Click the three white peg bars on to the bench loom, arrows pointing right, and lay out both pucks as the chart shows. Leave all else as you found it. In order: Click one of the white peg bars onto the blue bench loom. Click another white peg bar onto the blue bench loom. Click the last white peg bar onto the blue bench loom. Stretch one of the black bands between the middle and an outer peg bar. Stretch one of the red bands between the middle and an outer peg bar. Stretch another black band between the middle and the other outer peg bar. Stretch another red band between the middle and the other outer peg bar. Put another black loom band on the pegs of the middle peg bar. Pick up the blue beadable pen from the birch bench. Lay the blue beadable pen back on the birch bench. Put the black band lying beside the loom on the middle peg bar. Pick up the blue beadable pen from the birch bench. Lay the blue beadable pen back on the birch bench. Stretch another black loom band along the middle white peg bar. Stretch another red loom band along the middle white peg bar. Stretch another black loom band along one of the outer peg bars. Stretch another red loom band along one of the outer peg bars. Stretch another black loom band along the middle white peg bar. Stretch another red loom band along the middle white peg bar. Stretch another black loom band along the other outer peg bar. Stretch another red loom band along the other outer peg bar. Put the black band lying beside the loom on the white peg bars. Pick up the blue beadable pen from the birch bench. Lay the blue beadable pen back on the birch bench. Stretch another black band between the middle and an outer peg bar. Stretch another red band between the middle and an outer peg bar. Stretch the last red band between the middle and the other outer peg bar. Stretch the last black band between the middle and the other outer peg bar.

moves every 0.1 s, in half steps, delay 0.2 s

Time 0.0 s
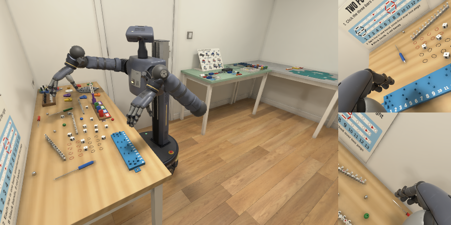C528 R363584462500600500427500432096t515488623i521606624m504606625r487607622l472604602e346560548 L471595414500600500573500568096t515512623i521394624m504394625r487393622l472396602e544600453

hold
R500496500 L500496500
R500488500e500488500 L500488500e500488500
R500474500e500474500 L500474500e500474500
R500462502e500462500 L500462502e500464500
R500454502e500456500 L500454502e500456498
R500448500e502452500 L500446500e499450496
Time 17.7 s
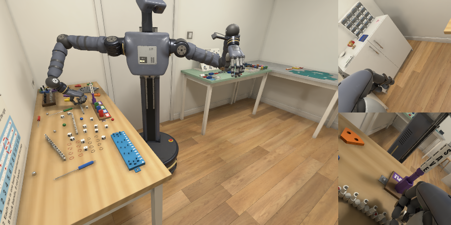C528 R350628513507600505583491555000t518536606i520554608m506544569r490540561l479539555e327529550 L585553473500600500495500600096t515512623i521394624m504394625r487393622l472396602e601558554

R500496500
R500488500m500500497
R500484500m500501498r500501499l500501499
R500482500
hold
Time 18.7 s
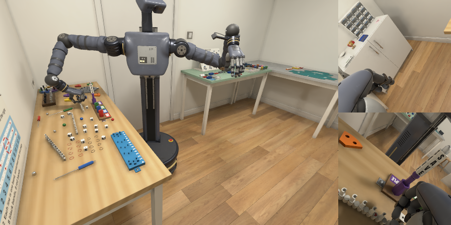C528 R350624512507600505583491555000t518536606i520554608m506545565r490541558l478541552e327528552 L584553473500600500495500600096t515512623i521394624m504394625r487393622l472396602e601558554

R511458474e500504510
R520456456500502500500
R527462438500504500500
R537474422
R544484409500506498500
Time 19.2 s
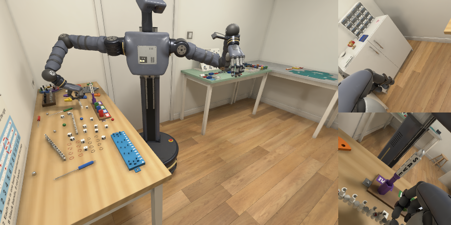C528 R354614503507600505584491553000t518536606i520554608m506545565r490541558l478541552e327529551 L584553473500600500495500600096t515512623i521394624m504394625r487393622l472396602e601557554

R551490401500508498500
R549494402500508500500
R546494408500510500500
R541496415500516500500
R536496428498524500500
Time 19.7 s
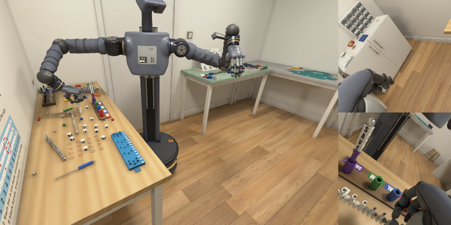C528 R366611478508600505588490547000t518536606i520554608m506545565r490541558l478541552e328536531 L584553473500600500495500600096t515512623i521394624m504394625r487393622l472396602e601557554

R532498439498530500500
R525498449498534500500
R522500455498538500500
R521500460500540500500
R521500460500538500500
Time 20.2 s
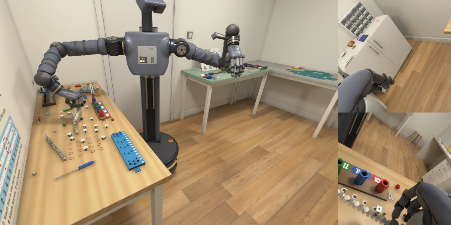C528 R375610462508600502597491521000t518536606i520554608m506545565r490541558l478541552e330539523 L584553473500600500495500600096t515512623i521394624m504394625r487393622l472396602e601557554

R521500460498538500500
R523500457498540500500
R523498457498540498500
R523498459500538498500
R521500460500538500500
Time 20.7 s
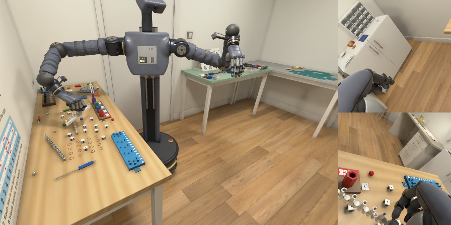C528 R381610450509600499599491485000t518536606i520554608m506545565r490541558l478541552e330539522 L584553473500600500495500600096t515512623i521394624m504394625r487393622l472396602e601557554

R521500460498540500500
R525500461498540500500
R528500462500540500500
R530500466500540500500
R533500470500540500500
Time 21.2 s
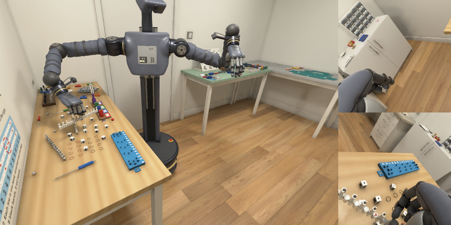C528 R387610440508600496587491451000t518536606i520554608m506545565r490541558l478541552e331540519 L584553473500600500495500600096t515512623i521394624m504394625r487393622l472396602e601557554

R536500473500540500500e505492481
R538500473498540500500
R538500473498540500500
R538500473500540500500
R536500473500540500500
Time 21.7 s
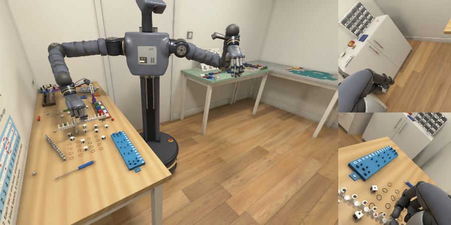C528 R396611432506600493564491424000t518536606i520554608m506545565r490541558l478541552e333539514 L585553473500600500495500600096t515512623i521394624m504394625r487393622l472396602e601558554

R537500471500540500500
R537500471500540500500
R537500471500540500500
R537500471498542500500
R538500473498542500500
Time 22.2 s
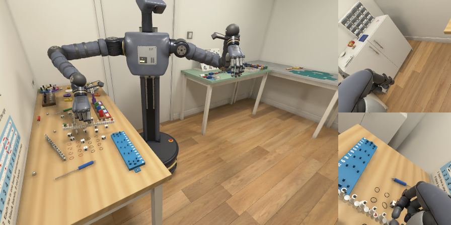C528 R406611425503600492533492406000t518536606i520554608m506545565r490541558l478541552e338544503 L585553473500600500495500600096t515512623i521394624m504394625r487393622l472396602e601558554

R540502474500540500500
R542502476500540500500
R547504479500540498500
R550506483502540498500e559520443
R552506482502538498500e565518443
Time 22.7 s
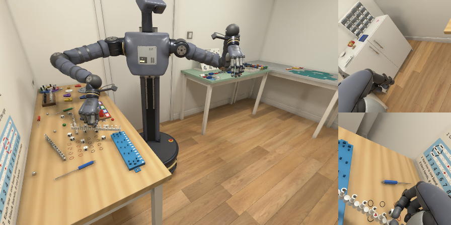C528 R417611418501600491497491400000t518536606i520554608m506545565r490541558l478541552e350551489 L584553473500600500495500600096t515512623i521394624m504394625r487393622l472396602e601558554

R552506484502538500500e570520447
R552508486502540500500e574522450
R554506486500540498500e579522453
R554506484500540498500e582522459
R552508484502538500500e585518462
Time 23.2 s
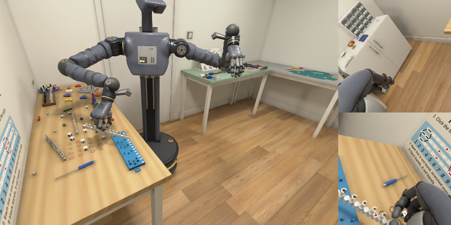C528 R431613414500600492461493408000t518536606i520554608m506545565r490541558l478541552e369556476 L584553473500600500495500600096t515512623i521394624m504394625r487393622l472396602e601558554

R552508486502538500500
R554506486502538498500
R554506486502540498500
R552506484502538498500
R546506485500534498500
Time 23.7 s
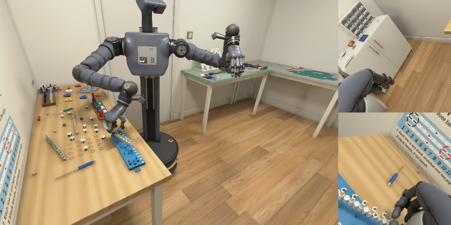C528 R446615410499600495431495428000t518536606i520554608m506545565r490541558l478541552e392561468 L585553473500600500495500600096t515512623i521394624m504394625r487393622l472396602e601558554

R539504489500530498500
R529504493500522500500
R520502496500512500500
R508500499500506500500
hold
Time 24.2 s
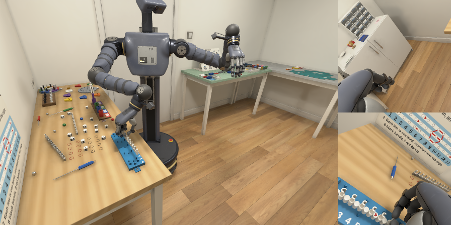C528 R455616408499600495416496446000t518536606i520554608m506545565r490541558l478541552e409562466 L585553473500600500495500600096t515512623i521394624m504394625r487393622l472396602e601558554

hold
hold
R498504498498500498500
R498508498
R496514499498500498500
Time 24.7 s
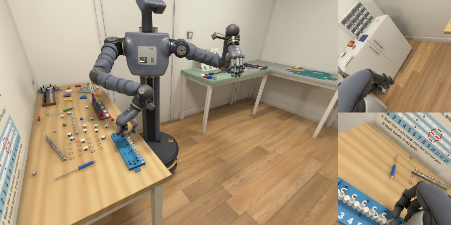C528 R455616407499600495415496447000t518536606i520554608m506545565r490541558l478541552e409563466 L585553473500600500495500600096t515512623i521394624m504394625r487393622l472396602e601558554

R496518499
R496520501e498502502
R500514500
R500506500
R500502500
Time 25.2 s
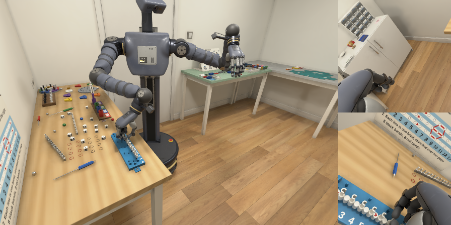C528 R455621407500600494415496447000t518536606i520554608m506545565r490541558l478541552e409564467 L585553473500600500495500600096t515512623i521394624m504394625r487393622l472396602e601557554

hold
hold
R500500500
hold
R500504500500502500500
R498506502
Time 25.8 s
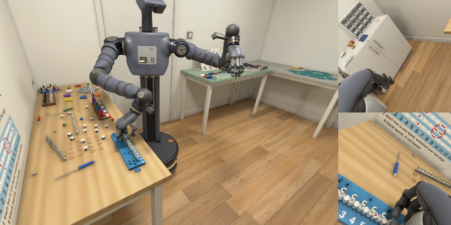C528 R455621407500600494415496447000t518536606i520554608m506545565r490541558l478541552e409564467 L585553473500600500495500600096t515512623i521394624m504394625r487393622l472396602e601558554

R498508502
R500510500
R500510500
R500506500
R500504500
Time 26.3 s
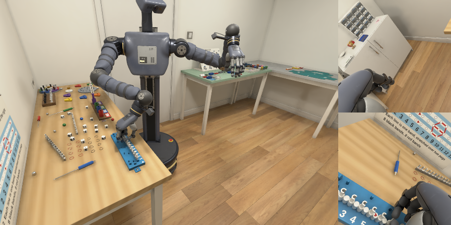C528 R455623407499600494415496448000t518536606i520554608m506545565r490541558l478541552e410565467 L585553473500600500495500600096t515512623i521394624m504394625r487393622l472396602e601558554

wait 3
Rt501502499i500498499
Rt500499500i500499500
Rt500498500i500502500
R500498500t500497500i500503500
R502492502502500498500t500497500i500504500
R505488503505500495500t500499500i499505500m500499504r500499503l500499503
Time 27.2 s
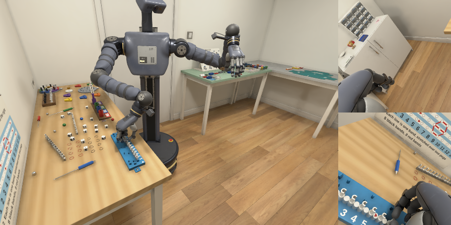C528 R455624407500600494415496448001t518534606i519555608m506545565r490541558l478541552e410565468 L585553473500600500495500600096t515512623i521394624m504394625r487393622l472396602e601558554

R507490507514500487500i499504500m500499507r500498503l500499504
R512494508519500480500m500499507r500499506l500499503
R511502506517500483500t500500501m500500505l500500502
R507512505512500488500l500500502
R505518503m500500502r500500502
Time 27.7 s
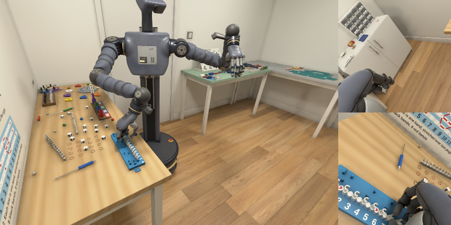C528 R457622409511599505415512448004t518533606i518560608m506543572r490540564l478540556e409565467 L585553473500600500495500600096t515512623i521394624m504394625r487393622l472396602e601558554

R500520502l500500502
R503522504502498500500l501499502
R503524504i499502503
hold
R505522503i498504506
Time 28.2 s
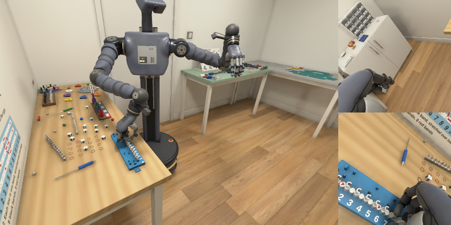C528 R457624409513599507416515449003t518533607i519558604m506543574r490540565l479539559e409566468 L584553473500600500495500600096t515512623i521394624m504394625r487393622l472396602e601558554

hold
Ri498505508
Ri498506508
R505526505i498507508
R505532505i498507508
R505538505i498508508
R505542505i497509509
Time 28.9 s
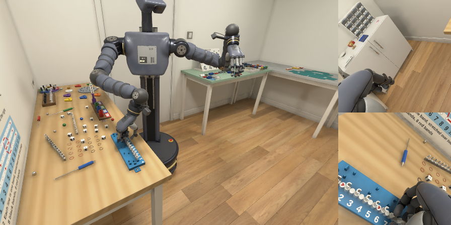C528 R457624409513599506416515449002t518533607i519558605m507543574r491540566l479539559e409566468 L584553473500600500495500600096t515512623i521394624m504394625r487393622l472396602e601558554

R507546505
R507550505i497511510
hold
Ri497513511
Ri496514511
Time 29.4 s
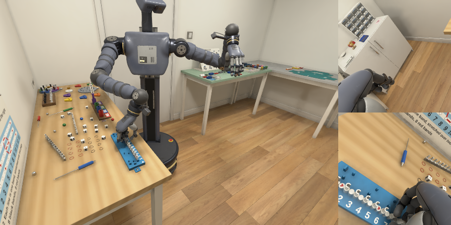C528 R457624409513599505415514449002t518533607i519556604m507543574r491540566l479539559e409566468 L584553474500600499495501600096t515512623i521394624m504394625r487393622l472396602e601558554

hold
Ri496515511
R509540506
R509532506i496515511
R507516505i496515511
R505500503e495492497
R500480502504500499500
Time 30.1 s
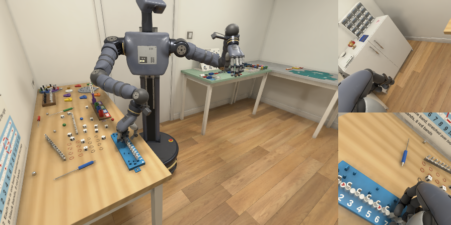C528 R458623409513599506416514448004t518533607i518561607m507543574r491540566l479539559e409566468 L585553474500600500495500600096t515512623i521394624m504394625r487393622l472396602e601558554

R494460501i498509505
R492438499498502500500i499503501 L498498498
R493426497i502492495
R496438499496500501500i502490494
R498458498i502491495
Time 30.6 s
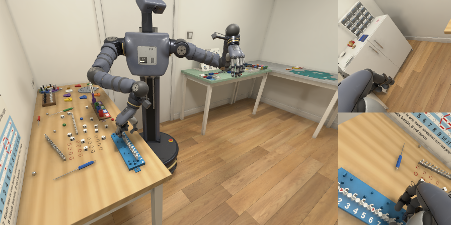C528 R457613409513599506415514449009t518533607i516571615m506543574r491540566l479539559e407562466 L584553473500600500495500600096t515512623i521394624m504394625r487393622l472396602e601557554

R500480498i501496497 L500502500
Rt500500499
hold
hold
hold
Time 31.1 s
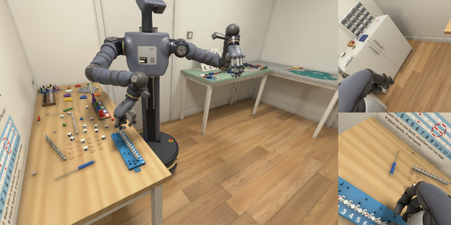C528 R457605409513599505415513448004t518533606i518561608m506543574r491540566l479539559e406558465 L585553473500600500495500600096t515512623i521394624m504394625r487393622l472396602e601557554

Rt500500501 B500500506
B500500516
B500500529
L503500504 B500500540
R504500501 B500500550
B500500558
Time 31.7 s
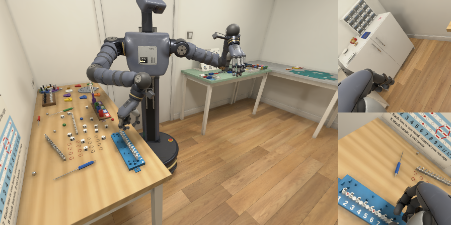C528 R466605408512599506418514444004t517533607i518561608m506543574r491540566l479539559e413558461 L589553480500600500489500599096t515512623i521394624m504394625r487393622l472396602e601557564

L500500502 B500500565
R500498502 B500500572
L500500502 B500500577
B500500579
R500500500 L500500502 B500500580
